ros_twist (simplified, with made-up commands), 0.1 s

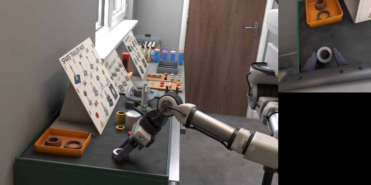R 714 265 16, 62 0 -79, 1 -100 0, 53. Base. Camera 582 1265 567, 8 -94 -33, -99 -11 7

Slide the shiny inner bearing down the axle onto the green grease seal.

twist: {linear: {x: 0.000, y: -0.040, z: 0.130}, angular: {x: 0.00, y: 0.00, z: 0.00}}
gripper: {position: 0.043}
cmd_vel: {linear: {x: 0.000, y: 0.000}, angular: {z: 0.00}}
